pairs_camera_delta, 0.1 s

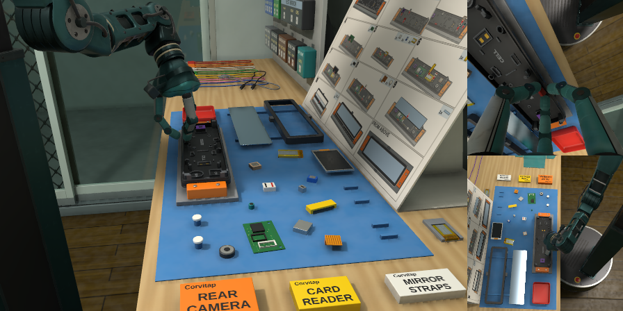R -114 -51 901, 7 91 41, -60 -29 75, 15, tips 0 -17 152, 11 6 151, -15 9 152. Base. Camera 370, -2 -91 -41

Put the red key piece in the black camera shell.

position x=+0 y=+1 z=+1 rotation rx=+0.0 ry=+0.2 rz=-0.4 grip=-15 thumb thumb_x=+0 thumb_y=+2 thumb_z=-1 index index_x=+0 index_y=+0 index_z=-1 middle middle_x=+3 middle_y=-2 middle_z=-2 | base forward=+0 left=+0 turn_left=+0.0
